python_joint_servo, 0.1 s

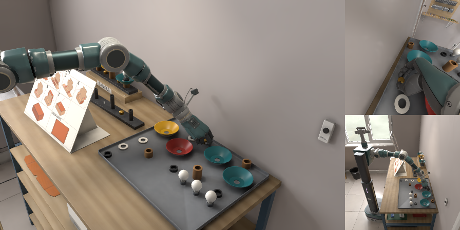R joints 11 95 -102 53 -76 29 -31, -31 -862 22, 11 -42 -90, -97 -25 0, 14, tips 16 32 124, 23 60 125, 6 61 124, -10 40 59, -21 39 54. Torso joints 788. Base. Camera -916 -231 787, 76 -40 -52, -45 -89 3
arm.servo_j([0.194, 1.658, -1.786, 0.919, -1.322, 0.504, -0.547])
arm.gripper.move(0.014)
arm.move_thumb(0.016, 0.032, 0.124)
arm.move_index(0.023, 0.060, 0.125)
arm.move_middle(0.006, 0.061, 0.124)
arm.move_ring(-0.010, 0.040, 0.059)
arm.move_little(-0.021, 0.039, 0.054)
torso.move(0.788)
base.move(0.000, 0.000, 0.000)

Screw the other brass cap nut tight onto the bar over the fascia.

arm.servo_j([0.178, 1.681, -1.783, 0.978, -1.371, 0.485, -0.484])
arm.gripper.move(0.000)
arm.move_thumb(0.015, 0.041, 0.121)
arm.move_index(0.022, 0.057, 0.124)
arm.move_middle(0.006, 0.055, 0.122)
arm.move_ring(-0.010, 0.041, 0.058)
arm.move_little(-0.021, 0.040, 0.052)
